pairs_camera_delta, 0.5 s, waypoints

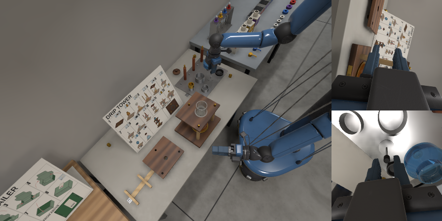R 294 -262 1146, 12 49 86, -35 -79 50, 28. L 241 196 882, -95 -1 30, -25 -49 -83, 30. Base. Camera 988, -12 -49 -86

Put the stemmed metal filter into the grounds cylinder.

R: position x=+2 y=+9 z=+14 rotation rx=-0.1 ry=-0.2 rz=-0.2 | L: position x=+0 y=+0 z=+0
